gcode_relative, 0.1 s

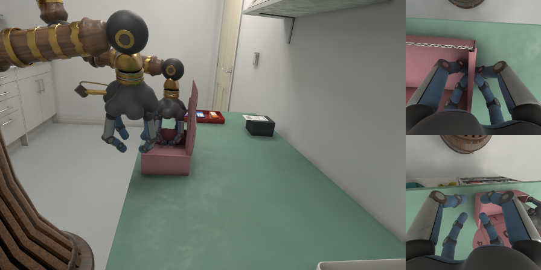R 503 -176 1000, 0 31 -95, 69 69 22, 51, tips 0 -35 179, 35 0 179, 0 35 179, -35 0 179. L 599 110 881, -2 -1 -100, -74 68 1, 12, tips 0 12 172, 21 0 174, 4 -20 173, -10 1 170. Base. Camera 586 -800 1266, 15 92 -36, 99 -13 9

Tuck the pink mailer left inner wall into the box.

T1 G91 G1 X0.0 Y0.0 Z0.0 A0.0 B0.0 C0.0 S51.4
T2 G91 G1 X20.8 Y0.2 Z-0.3 A0.0 B0.0 C0.0 S0.0
